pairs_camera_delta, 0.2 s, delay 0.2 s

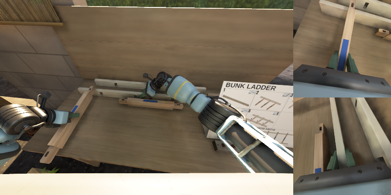R -41 -17 680, -68 43 59, 12 -74 66, 22. L -372 89 499, 6 12 99, 99 9 -8, 26. Base. Head 0 48. Camera 532, 0 -67 -74

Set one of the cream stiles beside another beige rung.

R: position x=+1 y=+1 z=+1 rotation rx=+0.0 ry=+0.1 rz=+0.3 grip=-21 | L: position x=+25 y=+34 z=+41 rotation rx=-2.8 ry=-0.4 rz=-0.2 grip=-26 | base forward=+0 left=+0 turn_left=+0.0 | head pan=-0.1 tilt=+0.0
